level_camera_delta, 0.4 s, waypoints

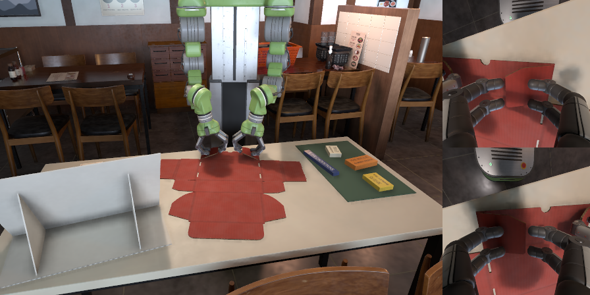R -31 604 1195, 23 97 -1, 97 -23 -5, 36, tips 18 -26 131, 18 26 131, -18 26 131, -18 -26 131. L 99 604 1188, -22 98 1, 97 22 -5, 35, tips 18 24 130, 18 -26 131, -18 -26 131, -18 27 131. Base. Camera 622, 0 44 90, 100 1 0

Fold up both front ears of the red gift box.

R480487496500500500499t500500500i500500500m500500500r500501500 L519487495500500500501t500501500i500500500m500499500r500498499 B500500500
